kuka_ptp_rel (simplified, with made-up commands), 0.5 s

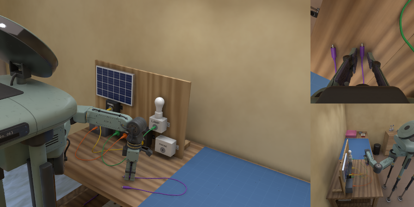R joints -46 94 86 127 -98 -95 156, 579 -97 21, -5 7 -100, 83 55 -1, 28. Torso joints 591. Base. Camera -329 -792 809, 79 50 -36, 56 -83 6

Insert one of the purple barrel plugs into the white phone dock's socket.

PTP_REL {A1 -0.04, A2 -0.25, A3 0.36, A4 0.03, A5 0.41, A6 0.20, A7 0.09}
GRIP(0.0)
